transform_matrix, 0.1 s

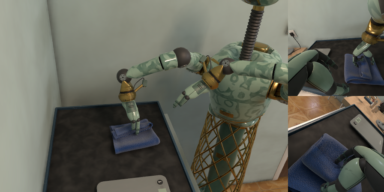R 421 -261 39, -24 -11 -97, 63 74 -24, 36, tips 13 6 104, 13 73 105, 6 37 62. L 356 -115 175, -7 -50 -86, -99 13 0, 27, tips 13 -12 105, 13 -66 105, 5 -37 62. Camera 1099 211 708, -71 -46 -54, -57 82 5
right matrix: -0.735 0.634 -0.239 0.421 0.669 0.735 -0.107 -0.261 0.108 -0.239 -0.965 0.039; gripper: 0.036; thumb: 0.013 0.006 0.104; index: 0.013 0.073 0.105; middle: 0.006 0.037 0.062
left matrix: -0.113 -0.991 -0.067 0.356 -0.856 0.131 -0.499 -0.115 0.504 0.001 -0.864 0.175; gripper: 0.027; thumb: 0.013 -0.012 0.105; index: 0.013 -0.066 0.105; middle: 0.005 -0.037 0.062

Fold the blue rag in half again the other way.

right matrix: -0.735 0.634 -0.240 0.408 0.669 0.735 -0.109 -0.280 0.108 -0.241 -0.965 0.040
left matrix: -0.113 -0.991 -0.066 0.356 -0.857 0.131 -0.499 -0.116 0.503 0.000 -0.864 0.175; index: 0.012 -0.067 0.105
